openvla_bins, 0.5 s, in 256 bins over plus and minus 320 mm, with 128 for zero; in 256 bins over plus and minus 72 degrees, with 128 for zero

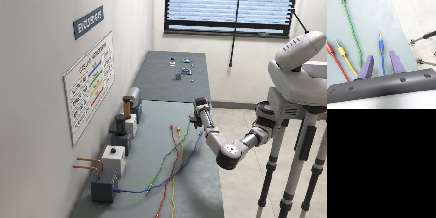R 212 107 1746, 10 60 80, 96 14 -23, 40. Base. Camera 1812, 2 -89 -46

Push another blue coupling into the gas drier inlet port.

130 136 142 128 135 132 84 128 128 128
